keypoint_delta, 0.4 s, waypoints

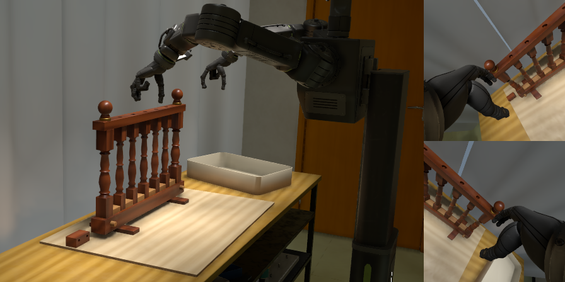R 15 197 2115, 0 100 0, -92 0 39, 62, tips 12 2 104, 20 77 105, 5 77 105, -8 34 55, -18 33 50. L -177 199 1661, -1 100 0, 92 1 -39, 63, tips 12 -2 104, 20 -77 105, 6 -77 105, -8 -34 56, -18 -33 50. Base. Camera 658, 1 19 98, 100 -4 0

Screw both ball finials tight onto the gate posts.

done
